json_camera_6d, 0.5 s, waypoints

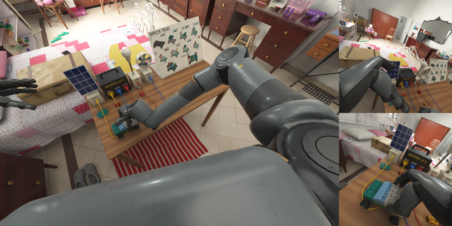R -234 41 629, -24 63 74, -57 -71 41, 57, tips 17 11 123, 27 84 124, 6 84 124, -14 43 56. L -473 -63 395, 70 -6 71, 51 74 -44, 96, tips 17 13 122, 29 -106 123, 6 -107 125, -18 -107 121. Camera 634, 0 -50 -86
{"right": {"position": [-0.234, 0.041, 0.629], "rotation": [-0.784, 0.328, -0.527, -0.574, -0.707, 0.414], "gripper": 0.057, "thumb": [0.017, 0.011, 0.123], "index": [0.027, 0.084, 0.124], "middle": [0.006, 0.084, 0.124], "ring": [-0.014, 0.043, 0.056]}, "left": {"position": [-0.473, -0.063, 0.395], "rotation": [0.500, -0.673, -0.545, 0.513, 0.738, -0.440], "gripper": 0.096, "thumb": [0.017, 0.013, 0.122], "index": [0.029, -0.106, 0.123], "middle": [0.006, -0.107, 0.125], "ring": [-0.018, -0.107, 0.121]}}

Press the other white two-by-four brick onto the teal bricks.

{"right": {"position": [-0.234, 0.042, 0.629], "rotation": [-0.784, 0.326, -0.528, -0.573, -0.706, 0.416], "gripper": 0.043, "thumb": [0.019, 0.034, 0.119], "index": [0.026, 0.072, 0.123], "middle": [0.006, 0.072, 0.121], "ring": [-0.014, 0.043, 0.056]}, "left": {"position": [-0.474, -0.064, 0.397], "rotation": [0.499, -0.674, -0.544, 0.512, 0.736, -0.442], "gripper": 0.096, "thumb": [0.017, 0.013, 0.122], "index": [0.029, -0.106, 0.124], "middle": [0.006, -0.107, 0.125], "ring": [-0.018, -0.107, 0.121]}}
